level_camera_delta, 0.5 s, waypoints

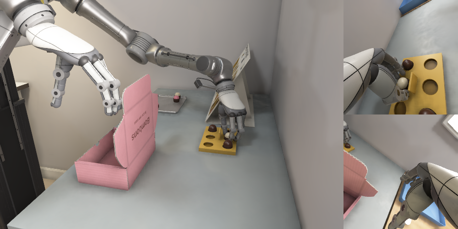R -166 163 470, 0 100 0, 97 0 -26, 104, tips 9 -10 133, 25 112 135, 7 113 135, -11 113 131. L 187 401 799, 1 100 -3, -34 3 94, 36, tips 14 -24 134, 26 -76 136, 7 -76 135, -11 -45 64. Base. Camera 431, -1 38 93, 100 2 0

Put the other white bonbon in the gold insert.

R500500500 L495454510500500500501t500500500i500499500m500500500r500501507 B500500500
